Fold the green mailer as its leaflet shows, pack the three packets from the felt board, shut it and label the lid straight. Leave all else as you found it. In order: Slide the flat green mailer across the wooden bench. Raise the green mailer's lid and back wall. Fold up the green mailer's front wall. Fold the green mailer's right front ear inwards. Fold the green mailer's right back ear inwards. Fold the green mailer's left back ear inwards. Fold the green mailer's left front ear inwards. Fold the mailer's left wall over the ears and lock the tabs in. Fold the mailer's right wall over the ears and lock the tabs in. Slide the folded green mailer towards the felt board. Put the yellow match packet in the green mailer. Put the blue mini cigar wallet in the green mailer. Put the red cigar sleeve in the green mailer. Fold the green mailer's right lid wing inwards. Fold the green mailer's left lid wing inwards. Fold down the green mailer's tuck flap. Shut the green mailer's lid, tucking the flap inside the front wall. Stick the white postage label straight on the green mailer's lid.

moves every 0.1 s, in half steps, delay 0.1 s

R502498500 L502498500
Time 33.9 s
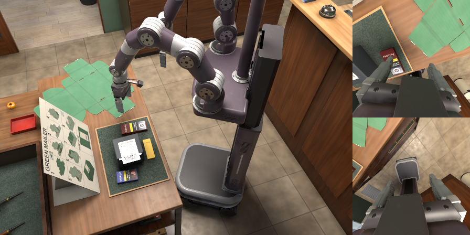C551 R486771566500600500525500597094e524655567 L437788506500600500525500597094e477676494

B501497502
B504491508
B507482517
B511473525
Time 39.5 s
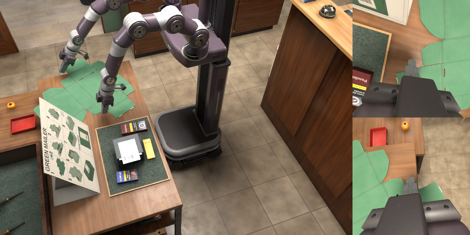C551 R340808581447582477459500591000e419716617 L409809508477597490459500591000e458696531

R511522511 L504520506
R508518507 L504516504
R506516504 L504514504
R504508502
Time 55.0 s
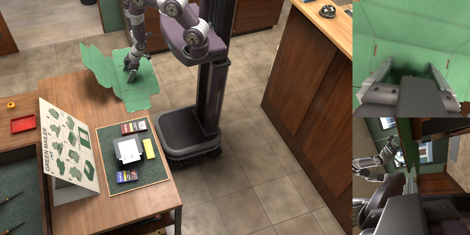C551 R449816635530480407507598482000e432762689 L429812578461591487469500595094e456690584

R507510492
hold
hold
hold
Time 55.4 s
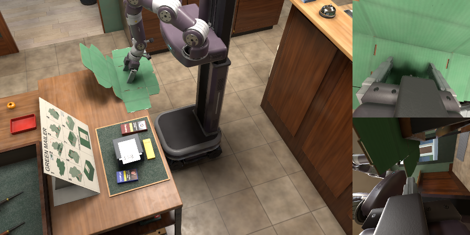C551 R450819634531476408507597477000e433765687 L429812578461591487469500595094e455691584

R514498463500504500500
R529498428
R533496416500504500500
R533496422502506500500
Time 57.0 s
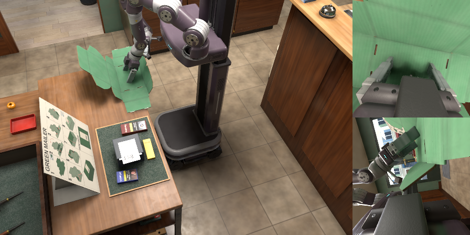C551 R452801608502508400500600508000e419733678 L429811578461591487469500595094e456690584

R455486485522486501500
R457496487514484503500 L506508494498500498500
R461504489508484503500 L506506496
R467508490506486502500
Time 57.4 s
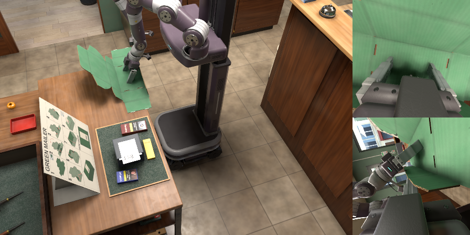C551 R442799605513523404497597523000e414719666 L429812578461591487469500595094e455691584

R471512490506488502500
R476512492504490502500
R486508495500494500500
hold
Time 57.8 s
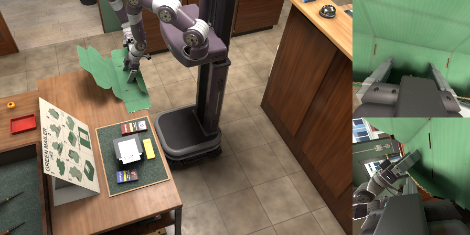C551 R437801604522526406494596526000e413718661 L429812578461591487469500595094e455691584

hold
R500500498500504502500
R516492505498510502500
R533484512496518500500
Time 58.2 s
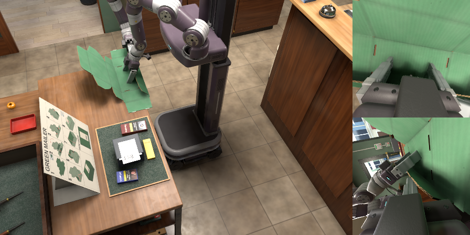C551 R437801604521526406495597525000e413719662 L429812578461591487469500595094e455691584

R547484515492522499500
R551492513488522499500
R551504513478520499500
R551510513474512502500
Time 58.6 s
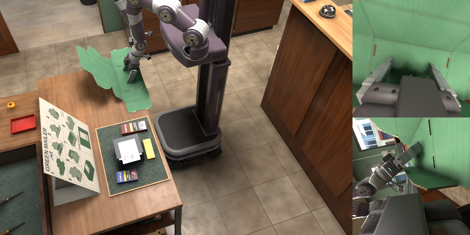C551 R446799607506518402499598518000e418728676 L429812578461591487469500595094e455691584

R537506516487494521500
R519502519505476540510
R509502521517466551506
R507502520519464553497
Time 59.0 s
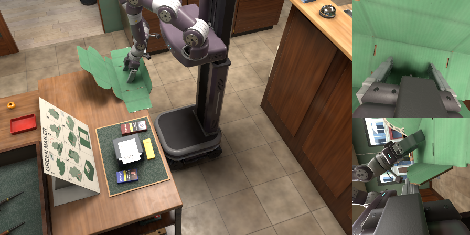C551 R452801611511514402479597512010e419728680 L429812578461591487469500595094e455691584

R507502522519466553500
R507502522519466551506
R507502522519466551500
R507504520519464553504
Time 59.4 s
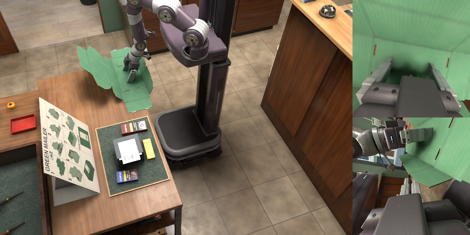C551 R453801616526534410441580514008e419714677 L429812578461591487469500595094e455691584

R507506520519464553500
R507508520519466551506e500448476 Le500506504
R509510519519466551500
R509510517519466551507
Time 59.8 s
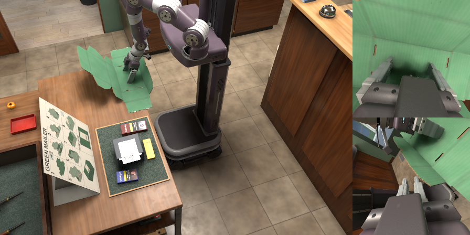C551 R454803621529557423413549503018e419702672 L429812578461591487468500595094e456691584

R507510516517466553500
R507510518517466553515
R507512518519466551500
R507510516519468549500
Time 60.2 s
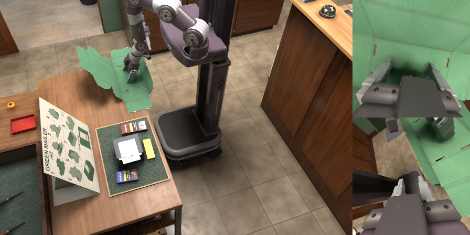C551 R455805625521576438402513484040e423695667 L429812578461591487468500595094e456691584

R505506510512478531500
hold
hold
hold
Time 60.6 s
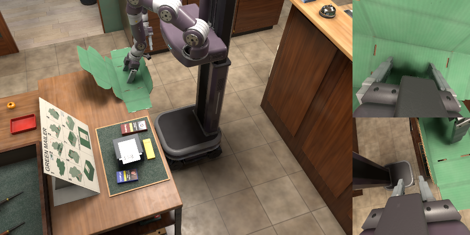C551 R455807627513583445404497472040e426693665 L429812578461591487468500595094e456691584

R469498490496496500500
R439498482492492499525
R444500474486494497500
R466500468480498495536
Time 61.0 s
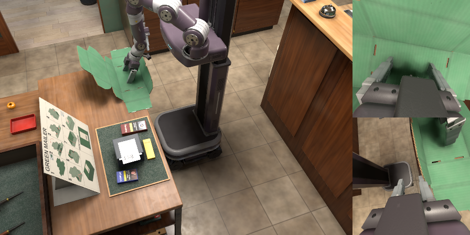C551 R447807625516580443405497468060e422693661 L429812578461591487468500595094e456691584

R482498463476500492500
R489496457472500492500
R497496456472500492500
R505496456474500492500
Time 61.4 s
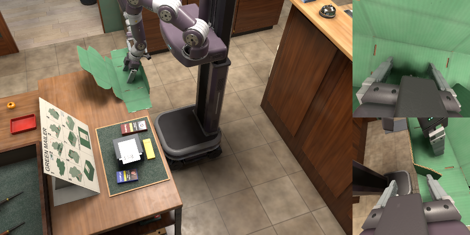C551 R443806617521567429405497468080e418700660 L429812578461591487468500595094e456691584

R509494460474500492500
R510494467476500494497
R506494472480500501500
R504492476481500511485
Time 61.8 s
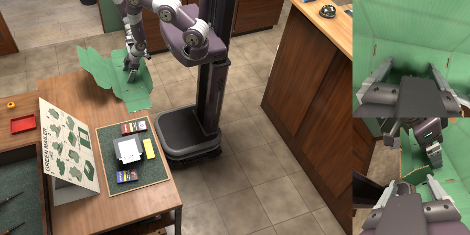C551 R444806609525553419405495468077e416708658 L429812578461591487468500595094e456691584

R503492486483500521500
R504494496484500525470
R506496500489500521500
R506498500495500514466
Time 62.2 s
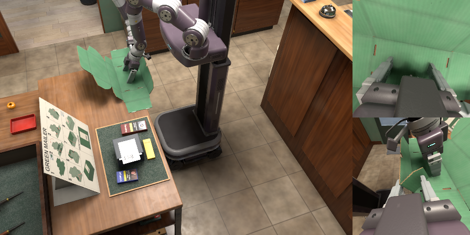C551 R444805607518546413407478470033e416712661 L429812578461591487468500595094e456691584

R504498498
hold
hold
hold
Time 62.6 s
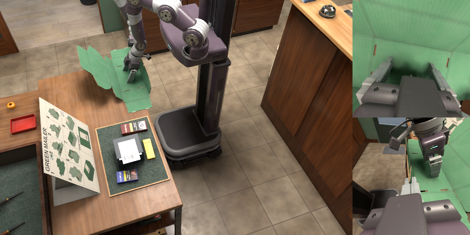C551 R445804607515545412408474471005e416712662 L429812578461591487468500595094e456691584

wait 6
R502500498502496496500
R500500502505496492529
R495502510513498487500
R489502521523502483534
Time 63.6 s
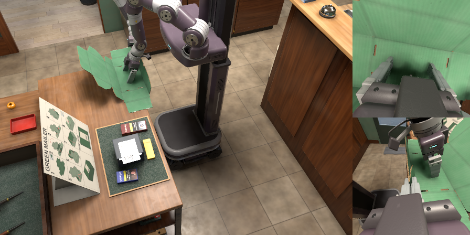C551 R444805607518546413407479470034e416710661 L429812578461591487468500595094e456691584

R484502537537502484500
R473502550547504489500
R446496553545510493500
R419490545538516496494
